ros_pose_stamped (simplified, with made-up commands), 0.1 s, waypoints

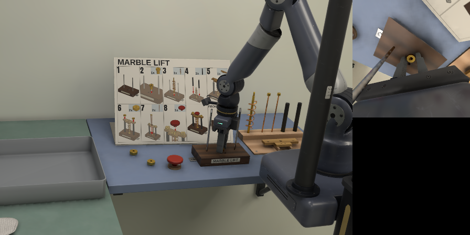R 347 218 42, 0 1 -100, 77 -64 0, 27. Base. Camera -1137 889 805, 87 -30 -38, -29 -95 9
pose: {position: {x: 0.3470, y: 0.2178, z: 0.0422}, orientation: {x: -0.905, y: -0.426, z: -0.003, w: 0.002}}
gripper: {position: 0.0272}
base: {forward: 0.0000, left: 0.0000, turn_left: 0.000}

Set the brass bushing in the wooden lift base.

pose: {position: {x: 0.3471, y: 0.2176, z: 0.0429}, orientation: {x: -0.907, y: -0.422, z: 0.000, w: 0.004}}
gripper: {position: 0.0309}
base: {forward: 0.0000, left: -0.0001, turn_left: 0.000}
